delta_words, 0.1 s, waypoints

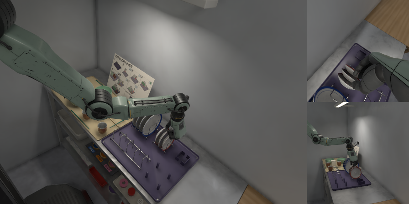R 216 742 689, -34 79 50, 64 59 -49, 15, tips 19 39 149, 31 73 150, 8 73 150, -13 48 80. Base. Camera 1729, 10 63 77, 99 -16 0

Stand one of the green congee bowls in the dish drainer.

R left 50 up 24 away 16 ccw 7 tipright 4 open 2t500499500i500501500m500501500r500500500 B500500500
